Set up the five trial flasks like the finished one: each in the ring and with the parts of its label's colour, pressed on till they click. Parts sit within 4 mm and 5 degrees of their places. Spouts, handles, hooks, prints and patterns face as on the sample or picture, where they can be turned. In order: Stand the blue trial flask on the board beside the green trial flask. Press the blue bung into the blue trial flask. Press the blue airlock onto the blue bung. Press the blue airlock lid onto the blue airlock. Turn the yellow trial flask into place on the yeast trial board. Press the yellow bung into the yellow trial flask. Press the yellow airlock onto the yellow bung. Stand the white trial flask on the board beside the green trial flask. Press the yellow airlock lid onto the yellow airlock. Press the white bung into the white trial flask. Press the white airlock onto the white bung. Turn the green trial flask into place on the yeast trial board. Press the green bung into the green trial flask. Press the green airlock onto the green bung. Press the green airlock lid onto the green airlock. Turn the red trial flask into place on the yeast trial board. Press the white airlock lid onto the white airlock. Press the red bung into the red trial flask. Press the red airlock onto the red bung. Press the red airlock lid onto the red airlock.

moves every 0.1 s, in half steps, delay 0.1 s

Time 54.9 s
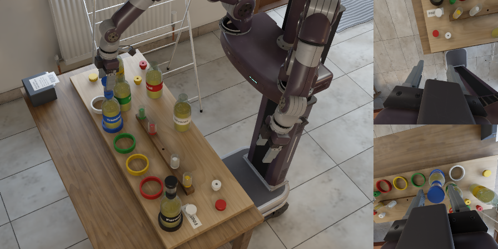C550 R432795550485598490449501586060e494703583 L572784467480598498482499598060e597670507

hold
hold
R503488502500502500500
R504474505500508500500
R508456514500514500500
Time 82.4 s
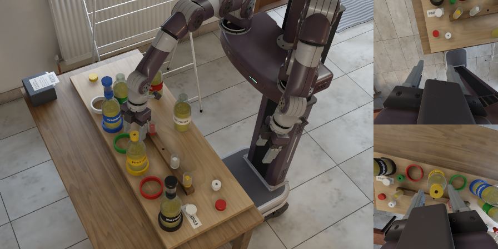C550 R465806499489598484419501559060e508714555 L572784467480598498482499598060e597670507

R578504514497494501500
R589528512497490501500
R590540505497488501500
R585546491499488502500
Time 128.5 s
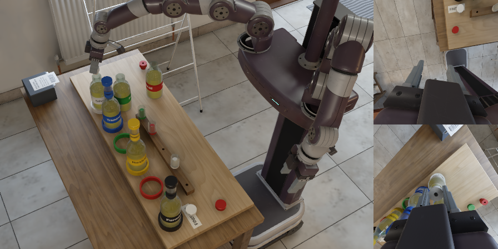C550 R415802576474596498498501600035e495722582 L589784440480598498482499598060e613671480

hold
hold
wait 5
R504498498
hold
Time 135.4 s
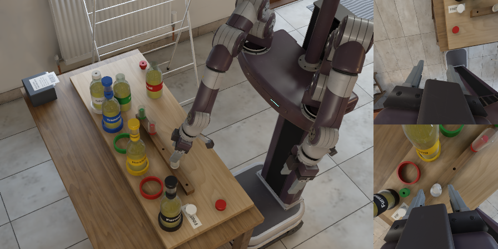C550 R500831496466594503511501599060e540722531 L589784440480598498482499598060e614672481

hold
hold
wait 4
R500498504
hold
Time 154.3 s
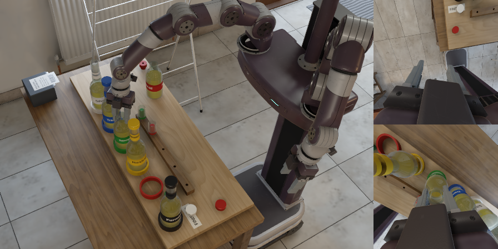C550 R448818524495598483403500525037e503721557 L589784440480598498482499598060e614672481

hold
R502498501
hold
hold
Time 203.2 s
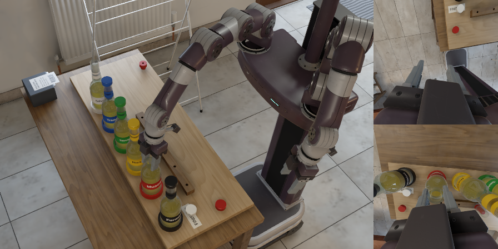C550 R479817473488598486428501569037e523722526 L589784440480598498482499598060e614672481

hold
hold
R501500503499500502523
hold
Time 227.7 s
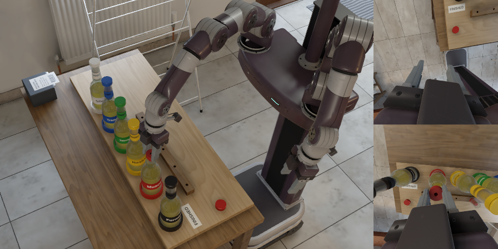C550 R480802472488598486428501569032e526714529 L589784440480598498482499598060e614672481

R500498507
hold
hold
hold
R498506503
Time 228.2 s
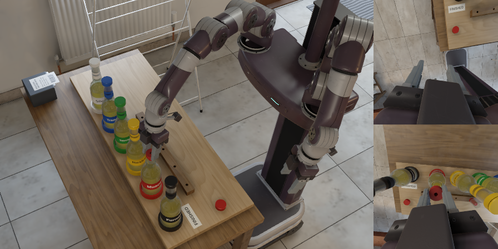C550 R480802473488598486428501569032e526714529 L589784440480598498482499598060e614672481

R496514502
R496520502
R498522503497502501500
R501518503
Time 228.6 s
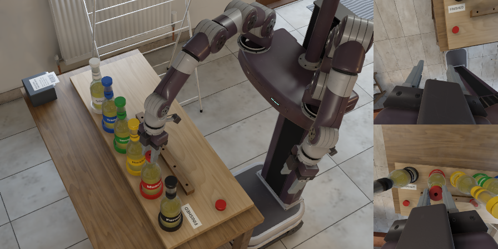C550 R479805473488598487428501569032e525716529 L589784440480598498482499598060e614672481

R502512504
hold
R501500503
hold
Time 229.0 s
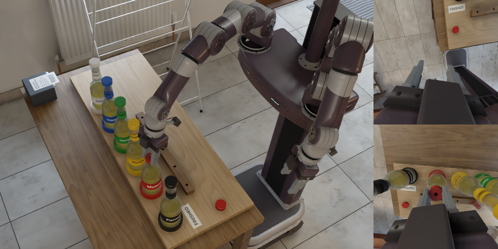C550 R479808473488598486428501570032e525718528 L589784440480598498482499598060e614672481

hold
R501506503
R501514503
R501520503
R501522503
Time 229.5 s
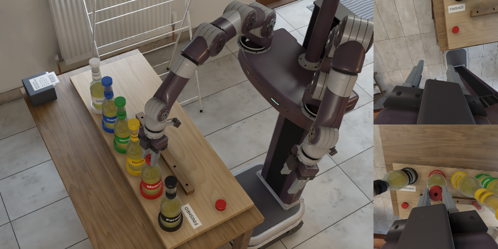C550 R479809473488598486428501570032e524719528 L589784440480598498482499598060e614672481

R501532503
R501538503
R501538503
R501538503502500497500
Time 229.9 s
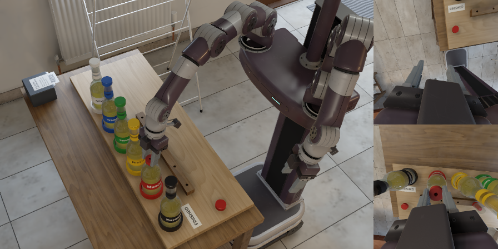C550 R479810472487598485428501570032e524720528 L590784440480598497482499598060e614672481

hold
hold
R500522504
R501510505
R502502504
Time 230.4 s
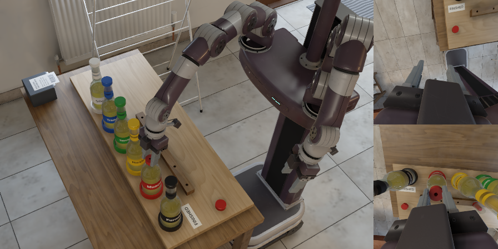C550 R479810472487598485428501569032e524720528 L590784440480598497482499598060e614672481

R502500504502500497528
R501498505
hold
hold
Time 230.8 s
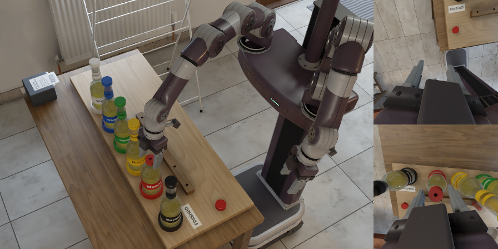C550 R479810472488598486428501569060e524720528 L589784440480598498482499598060e614672481

hold
hold
hold
R502486504
R507474511
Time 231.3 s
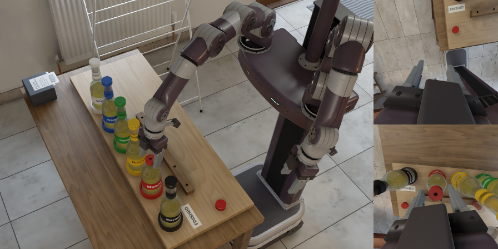C550 R479810473488598486428501569060e524719528 L589784440480598498482499598060e614672481

R520474536
R533482562500502500500
R542498581500504500500
R543514594500506500500
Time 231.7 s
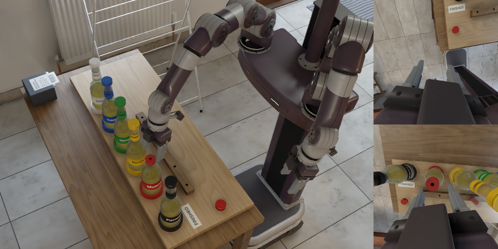C550 R482806477488598486428501570060e527710532 L589784440480598498482499598060e614672481

R535522601500508500500
R524526603503512499500
R508528603503516499500
R491526604501520498500
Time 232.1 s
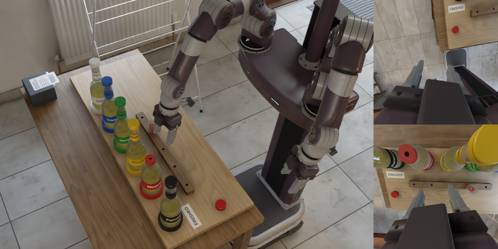C550 R490810500486598486433501574060e529701541 L589784440480598498482499598060e614672481

R474524601501522498500
R461526598500524500500
R453532593502526501500
R449538584502526501500
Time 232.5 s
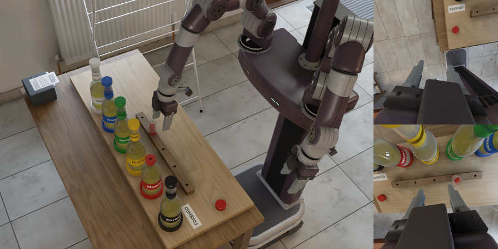C550 R485816521485598488446502584060e523700551 L589784440480598498482499598060e614672481

R456554565502520501500
R469566544502512501500
R484554526500506500500
R495534511500504500500
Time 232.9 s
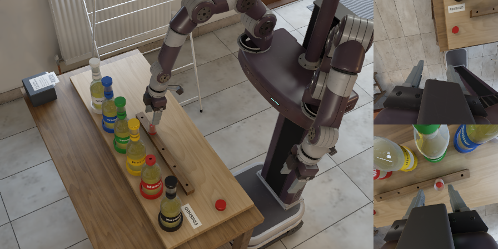C550 R475827535484598491458501591060e514709556 L589784440480598498482499598060e614672481

R501516503
R502506501
hold
hold
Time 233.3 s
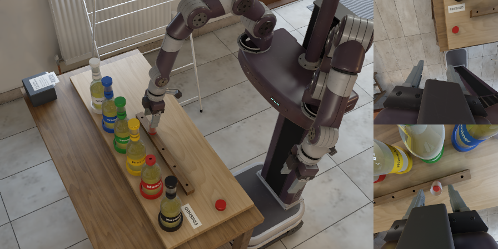C550 R475832536484598492460501592060e512714556 L589784440480598498482499598060e614672481

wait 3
R502500501
hold
R502510501
R502522501
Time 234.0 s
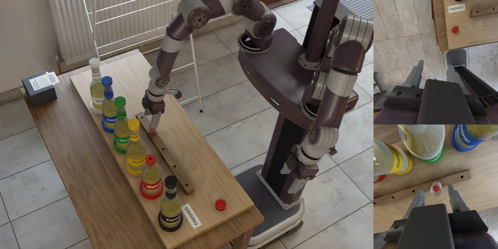C550 R474832536484598492460501592060e512714556 L589784440480598498482499598060e614672481

R502538501
R502550501501500503500
R503542502
R502524501
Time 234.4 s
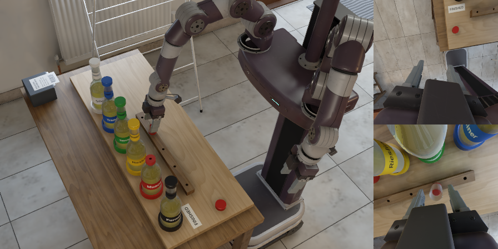C550 R475841536483598492460501592060e510721555 L589784440480598498482499598060e614672481

R502512501
hold
R501502503
R501500503500500500460
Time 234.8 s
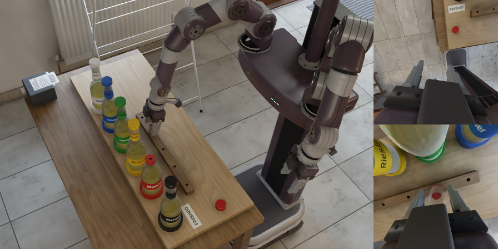C550 R475844536483598492460500592060e510724554 L589784440480598498482499598060e614672481

R502498501500500500460
R500498500500500500460
R502498501500500500490
R502498501500500500490
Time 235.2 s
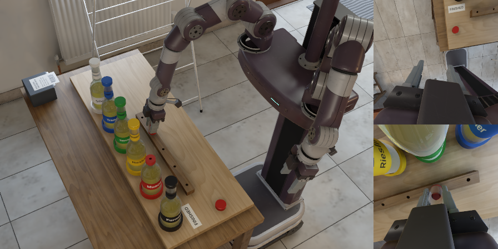C550 R475845536483598492460500592033e510724554 L589784440480598498482499598060e614672481

R502498501500500500490
hold
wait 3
R501486503
R502474501
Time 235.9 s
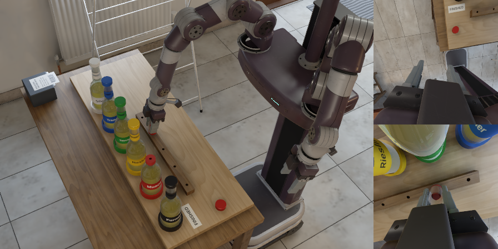C550 R475844536483598492460500592033e510724554 L589784440480598498482499598060e614672481

R503464499
R507456492500498500500
R519450476500492500500
R533448457500486500500
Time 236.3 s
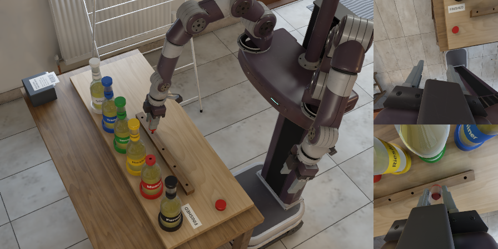C550 R476836535483598492459500591033e512718554 L589784440480598498482499598060e614672481

R542444442500482500500
R548440433499478497500
R546438428499478497500
R541436424498478499500
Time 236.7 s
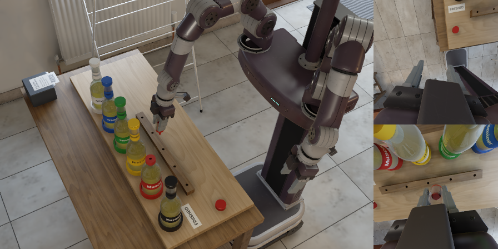C550 R485824522484598490446500584033e520708549 L589784440480598498482499598060e614672481

R530436424500480500500
R520434421500482500500
R509434419499484497500
R499434420499486497500
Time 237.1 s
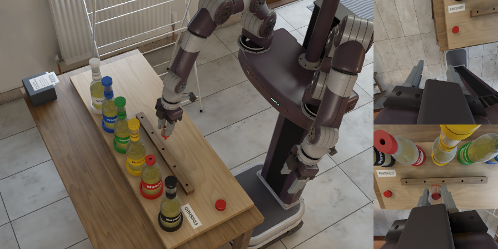C550 R490810505486598488435500576033e528699544 L589784440480598498482499598060e614672481

R488434420498490499500
R479436422499492502500
R471438424500494500500
R465442427498496499500
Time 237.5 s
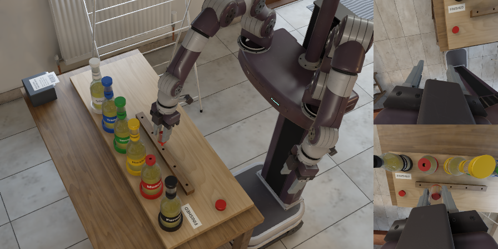C550 R487796487487598487429500571033e531698538 L589784440480598498482499598060e614672481

R463456433
R468476445
R479498466499498502500
R491512488
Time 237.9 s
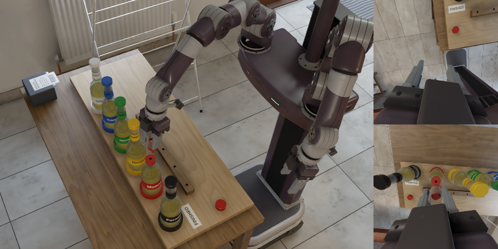C550 R480788473488598487428501570033e528705532 L589784440480598498482499598060e614672481

R498510499
R501504503
hold
R501500503
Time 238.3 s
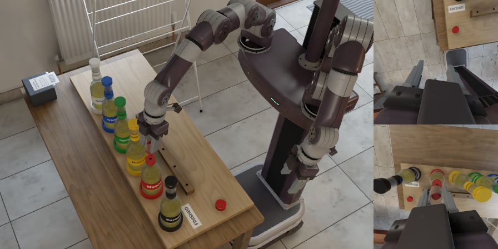C550 R480791472488598486428501569033e527708531 L589784440480598498482499598060e614672481

hold
hold
hold
R500508504
R497518505
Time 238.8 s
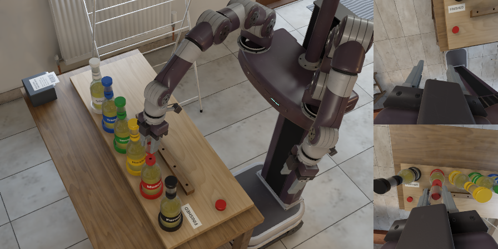C550 R480791472488598486428501569033e527708531 L589784440480598498482499598060e614672481

R498522503
R499520502
R501518503
R501514503
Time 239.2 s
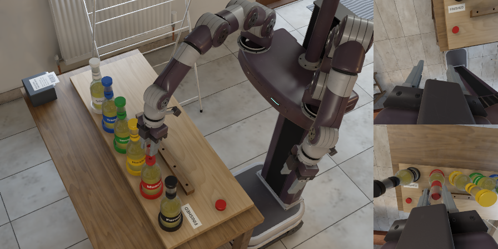C550 R479795472488598486428501569033e526711530 L589784440480598498482499598060e614672481

hold
hold
hold
R501508503
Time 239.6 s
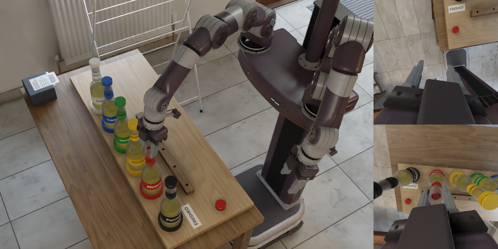C550 R479797472488598486428501569033e526712530 L589784440480598498482499598060e614672481

R501518503
R501524503
R501524503
R501532503
